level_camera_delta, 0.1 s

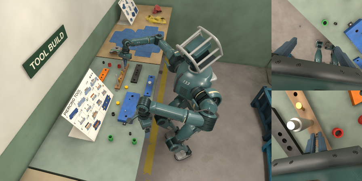R -121 1061 1285, -13 97 -23, -88 0 47, 9. L 27 895 537, 0 100 0, -30 0 95, 110. Base. Camera 1122, -1 74 67, 100 2 0

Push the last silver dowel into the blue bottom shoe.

R501459501500500500491 L500500500
